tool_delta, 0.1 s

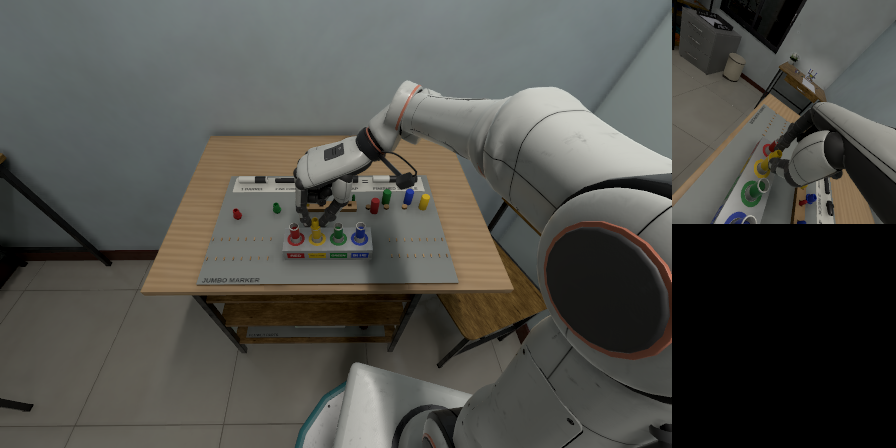R -43 496 425, -16 99 -2, -99 -16 -4, 0, tips 31 53 176, 31 85 180, 8 51 102, -13 47 96, -27 48 88. Camera 1435, 0 77 63, 100 0 0

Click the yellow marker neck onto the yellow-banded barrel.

R500497508500500500500t498497501i499491498m500500500r500500499l501501500
